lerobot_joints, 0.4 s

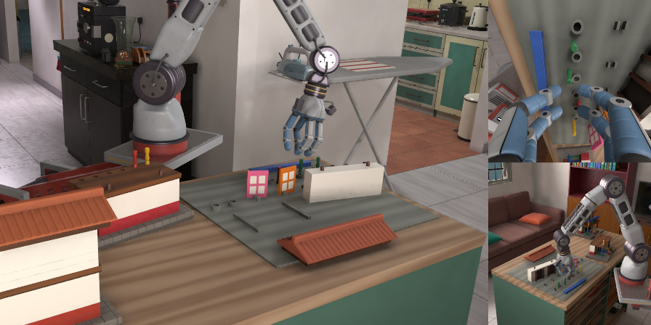R joints -16 23 121 -14 48 57, 693 69 88, -13 -22 -97, 86 -51 0, 23, tips 19 -19 147, 18 20 147, -18 19 147, -18 -20 147. Torso joints 398. Base. Camera 1217 -1428 603, -39 86 -34, 90 43 5
{"j1.pos": -15.8, "j2.pos": 23.2, "j3.pos": 120.8, "j4.pos": -13.8, "j5.pos": 47.9, "j6.pos": 56.5, "grip.pos": 18, "thumb_x.pos": 18.6, "thumb_y.pos": -19.5, "thumb_z.pos": 146.8, "index_x.pos": 18.4, "index_y.pos": 19.8, "index_z.pos": 146.7, "middle_x.pos": -18.4, "middle_y.pos": 19.2, "middle_z.pos": 146.5, "ring_x.pos": -18.4, "ring_y.pos": -19.6, "ring_z.pos": 146.7, "t1.pos": 397.6, "forward.pos": 0.0, "left.pos": 0.0, "turn_left.pos": 0.0}

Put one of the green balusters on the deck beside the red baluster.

{"j1.pos": -16.1, "j2.pos": 24.9, "j3.pos": 122.0, "j4.pos": -15.2, "j5.pos": 44.8, "j6.pos": 58.0, "grip.pos": 19, "thumb_x.pos": 18.6, "thumb_y.pos": -19.2, "thumb_z.pos": 146.4, "index_x.pos": 18.4, "index_y.pos": 20.1, "index_z.pos": 147.0, "middle_x.pos": -18.4, "middle_y.pos": 19.5, "middle_z.pos": 146.6, "ring_x.pos": -18.4, "ring_y.pos": -19.4, "ring_z.pos": 146.5, "t1.pos": 397.6, "forward.pos": -0.1, "left.pos": 0.0, "turn_left.pos": 0.0}
